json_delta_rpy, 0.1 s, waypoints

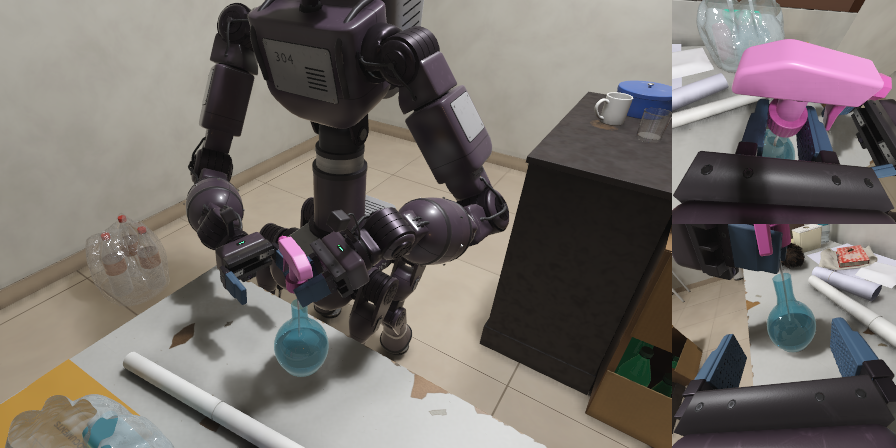R 581 239 120, 23 96 -14, 97 -23 0, 94. L 608 344 179, 85 -43 -31, -44 -90 3, 33. Camera 1020 725 663, -67 -50 -55, -60 80 0

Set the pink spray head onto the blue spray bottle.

{"right": {"position": {"x": 0.0, "y": -0.8, "z": 0.8}, "rotation": {"roll": -0.3, "pitch": -0.1, "yaw": 0.1}}, "left": {"position": {"x": -0.2, "y": 0.6, "z": -30.8}, "rotation": {"roll": 0.0, "pitch": 0.0, "yaw": 0.1}, "grip": 0.25}}
